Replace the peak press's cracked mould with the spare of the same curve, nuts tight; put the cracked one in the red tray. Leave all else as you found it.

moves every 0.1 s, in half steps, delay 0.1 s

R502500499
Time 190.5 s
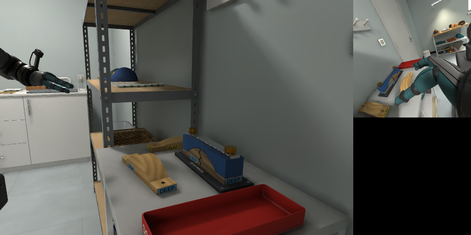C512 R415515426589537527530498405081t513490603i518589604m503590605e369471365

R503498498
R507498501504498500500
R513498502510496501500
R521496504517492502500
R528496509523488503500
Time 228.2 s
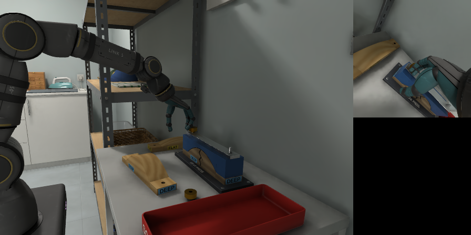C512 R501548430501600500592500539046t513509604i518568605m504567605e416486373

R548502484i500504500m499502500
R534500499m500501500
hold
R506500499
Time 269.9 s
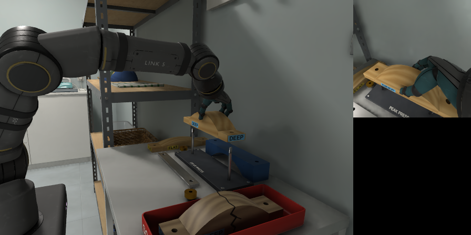C512 R522534411478582553592501538050t512509605i517571605m503572605e438499342

R501508497
R500504500t502534491
hold
hold
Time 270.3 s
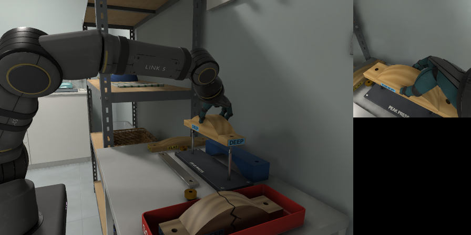C512 R523537411478582553592500538050t512509605i517571605m503572605e438499342

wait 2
R501498497
hold
R500498496
hold
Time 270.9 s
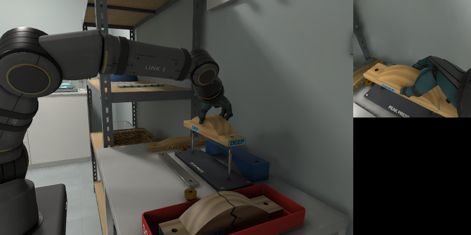C512 R523537411478582553592500538050t511509605i517571605m503572605e438499342

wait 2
R500500500
R498502501501502502500
R499506503
R499506503
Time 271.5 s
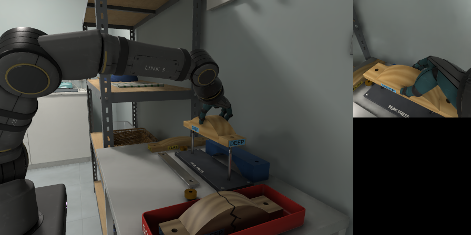C512 R522537411478582553593501538050t511509605i517571605m503572605e438499341

R500508500501500502500
R499508498
R499506498
R497504499
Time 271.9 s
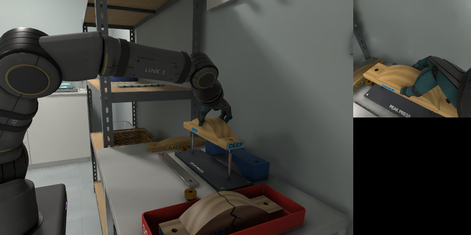C512 R522539411477581553593501537050t511509605i517571605m503572605e438499341

R497502499
R497504499
R500504500
R502504499
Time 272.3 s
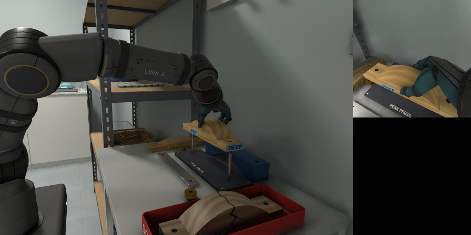C512 R522540411477581553593501537050t511509605i517571605m503572605e438499341

R502502499
hold
hold
hold
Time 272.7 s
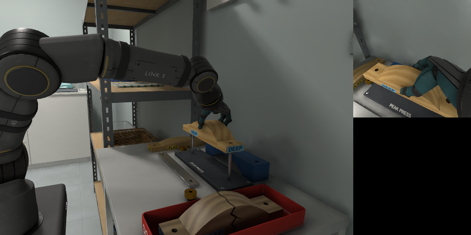C512 R522541411477581553593501537050t511509605i517571605m503572605e438500341

R500498500
hold
R498498501
hold
hold
R500498500
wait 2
R499498498501500497500
R496500498502500495500
R496506498502500492500
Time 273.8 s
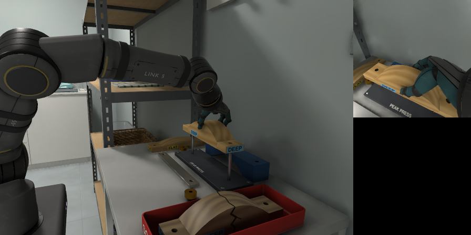C512 R522541411478582554593501537050t511509605i517571605m503572605e438499341

R496512498502500492500
R498518497
R499520498
R499516498
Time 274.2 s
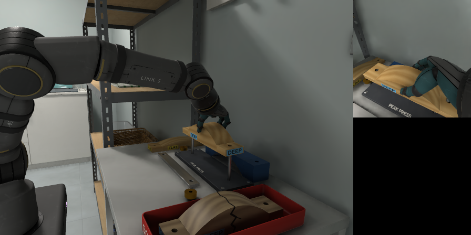C512 R521543411481582554593497537050t511509605i517571605m503572605e437499339

hold
Rt504534491i500478497
hold
hold
R503508501499500503500
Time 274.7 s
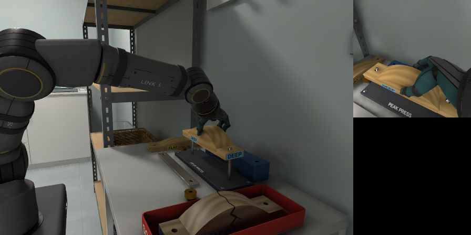C512 R521545411481582554593496537050t511509605i517571605m503572605e437500338

R504518502498500505500
R505534502498500508500
R504544500498500508500
R504552500
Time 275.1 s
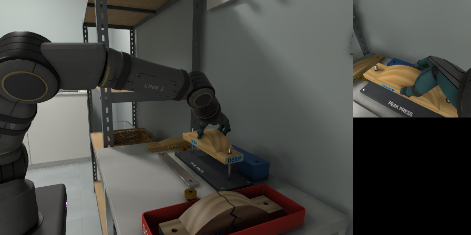C512 R522550411478581554593500538050t512509605i517571605m503572605e440502338

R502554499
R502550499
R500544500
R500532500
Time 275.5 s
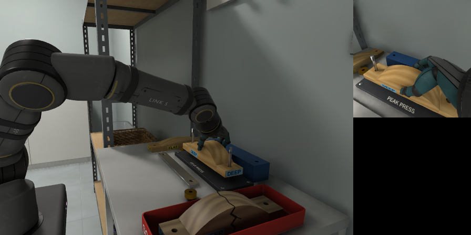C512 R522558411477581553593501538050t512509605i517571605m503572605e442504337

R500520500
R500510500
hold
hold
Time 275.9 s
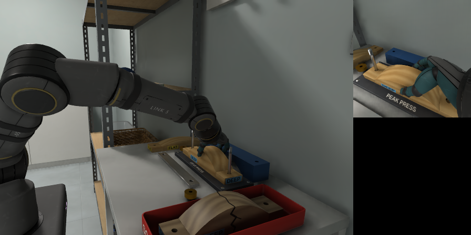C512 R522562411477581553593501538050t512509605i517571605m503572605e443506337

Rt503526495i500483498m500490498
Rt501509500i500494500m500496500
R500496500t500499500i500501500m500501500
Rt500499500
R500496500t500499500i500502500m500502500
R500494500t500499500i500502500m500503500
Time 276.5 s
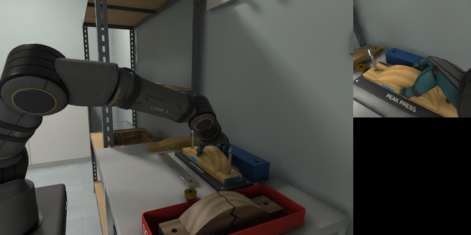C512 R522562411477581553593501538055t511506605i517573605m503574605e443506337

R500488500t500495499i500506500m500506500
R500478500t501489499i500511500m500510500
R502458499497500499500t501489500i500511500m500510500
R505440502495500498500i500506500m500506500
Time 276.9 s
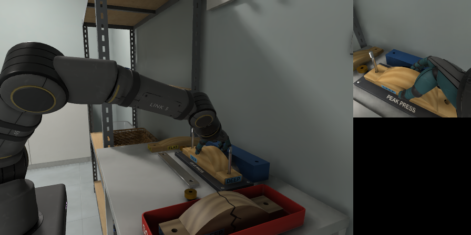C512 R522558411477582553593501538074t512497604i517584606m503583605e442504337

R518438508485500494500t501498500i500499500m500501500
R530448517475500489500
R547466526463500484500
R557480532454500480500
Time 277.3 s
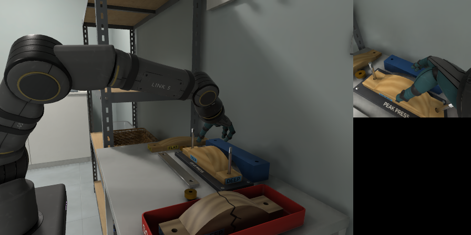C512 R527550413481589543593501538076t513495604i517583606m503584605e443501345

R565490537448498477500e539516586
R565494537447498475500e545530583
R561498534450500477500e545540576
R552504528457502481500e538540568
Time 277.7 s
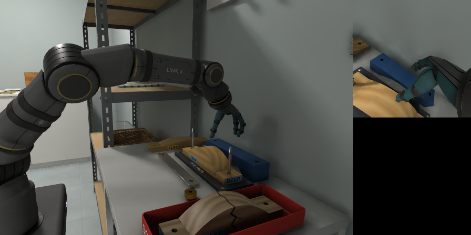C512 R536549418492598518592501539076t513495604i517583606m503584605e448503356

R537512520469502486500e528532549
R523518512481500490500e518524527
R512520505e509514508
R504516500e505508497
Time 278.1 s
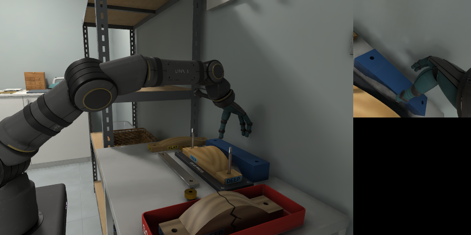C512 R542551420499600501593500538076t513495604i517583606m503584605e453509365

Re502504496
hold
hold
R500500500
hold
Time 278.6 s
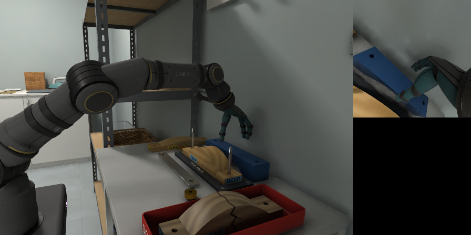C512 R543552420500600500592500538076t513495604i517583606m503584605e454510365

hold
R500512500
R500526500e508510486
R500544500e512516481
R502552499e513520479
R500550500e513518483
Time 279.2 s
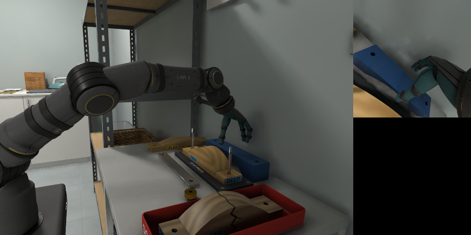C512 R543556421500600500593500538076t513495604i517583606m503584605e455512364

R501540502e511516487
R500524500
hold
hold
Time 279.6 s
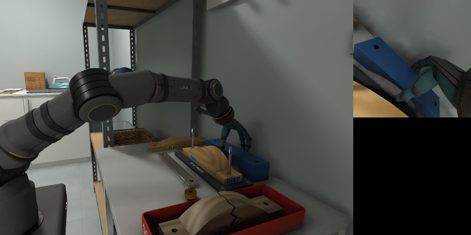C512 R543563421500600500592500538076t513495604i517583606m503584605e457514361

hold
Rt500504500i500498500m500498500
Rt500510500i500492500m500492500
Rt500513500i500489500m500489500
Rt500512500i500490500m500488500
